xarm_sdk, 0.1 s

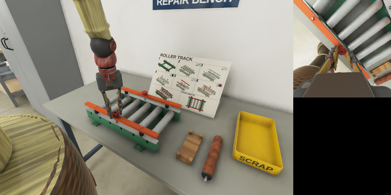R 401 197 124, 0 -1 -100, 91 -41 0, 27. Camera 174 -271 498, 56 64 -52, 74 -67 -3
arm.set_servo_cartesian([401.3, 196.9, 124.3, 179.9, 0.4, 65.7])
arm.set_gripper_position(175)

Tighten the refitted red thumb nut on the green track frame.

arm.set_servo_cartesian([402.0, 199.2, 124.7, 179.9, 0.0, 39.7])
arm.set_gripper_position(152)
